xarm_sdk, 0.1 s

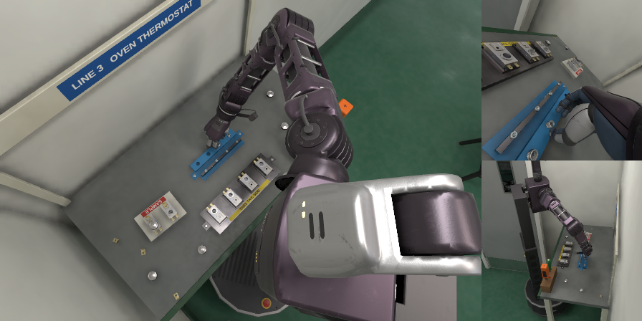R 290 -324 867, 0 0 -100, 43 90 0, 27, tips 13 20 104, 20 59 106, 5 59 105, -9 34 55, -18 33 50. Base. Camera 186 53 1824, 1 -32 -95, -97 -23 6
arm.set_servo_cartesian([290.2, -323.6, 867.5, -179.9, 0.1, 154.5])
arm.set_gripper_position(280)
arm.move_thumb(12.7, 19.8, 104.2)
arm.move_index(20.1, 59.0, 105.5)
arm.move_middle(5.2, 58.8, 105.2)
arm.move_ring(-8.6, 34.3, 54.9)
arm.move_little(-17.7, 33.0, 50.0)
base.move(0.0, 0.0, 0.0)

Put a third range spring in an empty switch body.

arm.set_servo_cartesian([289.8, -323.5, 864.2, -180.0, 0.1, 154.5])
arm.set_gripper_position(279)
arm.move_thumb(12.5, 19.3, 104.7)
arm.move_middle(5.2, 58.7, 105.1)
arm.move_ring(-8.6, 34.3, 55.0)
arm.move_little(-17.4, 33.1, 50.1)
base.move(0.1, 0.0, 0.0)
